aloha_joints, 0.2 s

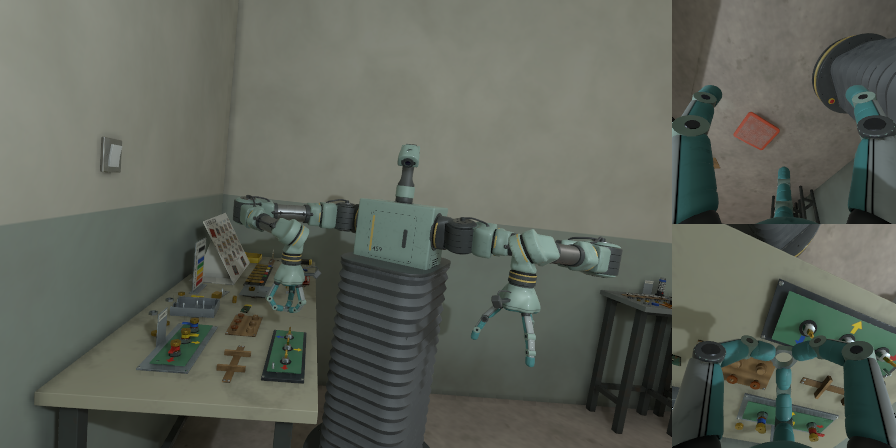R joints 89 46 -98 126 -126 100 -155, 392 -189 85, -1 0 -100, 90 43 -1, 21, tips 0 -19 132, 16 9 132, -16 9 132. L joints 74 90 -69 131 -125 114 -83, 301 423 150, 0 0 -100, 7 -100 0, 142, tips 0 82 147, 71 -41 147, -71 -41 147. Torso joints 342. Base. Camera 1282 472 488, -86 -50 -11, -51 85 11
[1.297, 1.576, -1.211, 2.290, -2.173, 1.994, -1.440, 1.00, 0.000, 0.082, 0.147, 0.071, -0.041, 0.147, -0.071, -0.041, 0.147, 1.558, 0.800, -1.713, 2.202, -2.204, 1.749, -2.713, 0.15, 0.000, -0.019, 0.132, 0.016, 0.009, 0.132, -0.016, 0.009, 0.132, 0.342, 0.000, 0.000, 0.000]

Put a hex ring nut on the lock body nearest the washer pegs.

[1.298, 1.577, -1.211, 2.293, -2.173, 1.995, -1.439, 1.00, 0.000, 0.082, 0.147, 0.071, -0.041, 0.147, -0.071, -0.041, 0.147, 1.558, 0.802, -1.713, 2.206, -2.204, 1.749, -2.711, 0.04, 0.000, -0.015, 0.130, 0.010, 0.006, 0.128, -0.011, 0.005, 0.129, 0.342, 0.004, 0.000, 0.070]
